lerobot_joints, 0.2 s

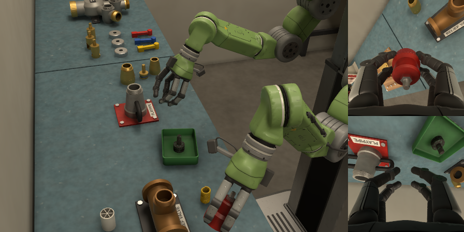R joints -1 -40 63 93 154 100 52, 498 -172 140, 53 9 -84, -15 99 1, 22, tips 19 -19 147, 18 19 147, -18 19 146, -18 -19 147. L joints 21 2 34 101 131 133 157, 551 374 223, 49 18 -85, -56 -69 -47, 39, tips 19 27 146, 18 -27 146, -18 -27 146, -18 27 146. Torso joints 735. Base. Camera 807 832 869, -26 -75 -61, -95 32 1
{"right_j1.pos": -0.6, "right_j2.pos": -39.5, "right_j3.pos": 62.7, "right_j4.pos": 92.7, "right_j5.pos": 153.9, "right_j6.pos": 100.3, "right_j7.pos": 51.7, "right_grip.pos": 18, "right_thumb_x.pos": 18.6, "right_thumb_y.pos": -19.4, "right_thumb_z.pos": 146.6, "right_index_x.pos": 18.4, "right_index_y.pos": 18.8, "right_index_z.pos": 146.6, "right_middle_x.pos": -18.4, "right_middle_y.pos": 19.1, "right_middle_z.pos": 146.3, "right_ring_x.pos": -18.4, "right_ring_y.pos": -19.0, "right_ring_z.pos": 146.5, "left_j1.pos": 20.6, "left_j2.pos": 2.0, "left_j3.pos": 34.4, "left_j4.pos": 100.6, "left_j5.pos": 131.0, "left_j6.pos": 133.1, "left_j7.pos": 157.4, "left_grip.pos": 31, "left_thumb_x.pos": 19.0, "left_thumb_y.pos": 27.3, "left_thumb_z.pos": 145.7, "left_index_x.pos": 18.4, "left_index_y.pos": -27.3, "left_index_z.pos": 145.8, "left_middle_x.pos": -18.4, "left_middle_y.pos": -26.8, "left_middle_z.pos": 145.9, "left_ring_x.pos": -18.4, "left_ring_y.pos": 27.3, "left_ring_z.pos": 146.1, "t1.pos": 735.3, "forward.pos": 0.0, "left.pos": 0.0, "turn_left.pos": 0.0}

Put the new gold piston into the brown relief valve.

{"right_j1.pos": 9.6, "right_j2.pos": -37.7, "right_j3.pos": 64.6, "right_j4.pos": 89.9, "right_j5.pos": 155.9, "right_j6.pos": 105.0, "right_j7.pos": 41.9, "right_grip.pos": 18, "right_thumb_x.pos": 18.6, "right_thumb_y.pos": -19.6, "right_thumb_z.pos": 146.7, "right_index_x.pos": 18.4, "right_index_y.pos": 19.3, "right_index_z.pos": 146.7, "right_middle_x.pos": -18.4, "right_middle_y.pos": 19.6, "right_middle_z.pos": 146.4, "right_ring_x.pos": -18.4, "right_ring_y.pos": -19.6, "right_ring_z.pos": 146.7, "left_j1.pos": 20.6, "left_j2.pos": 1.9, "left_j3.pos": 34.5, "left_j4.pos": 100.6, "left_j5.pos": 130.9, "left_j6.pos": 133.3, "left_j7.pos": 157.3, "left_grip.pos": 19, "left_thumb_x.pos": 17.3, "left_thumb_y.pos": 2.1, "left_thumb_z.pos": 135.7, "left_index_x.pos": 27.4, "left_index_y.pos": 8.7, "left_index_z.pos": 129.7, "left_middle_x.pos": -9.4, "left_middle_y.pos": 8.2, "left_middle_z.pos": 130.9, "left_ring_x.pos": -9.4, "left_ring_y.pos": -9.7, "left_ring_z.pos": 130.1, "t1.pos": 735.3, "forward.pos": 0.0, "left.pos": 0.2, "turn_left.pos": 0.0}
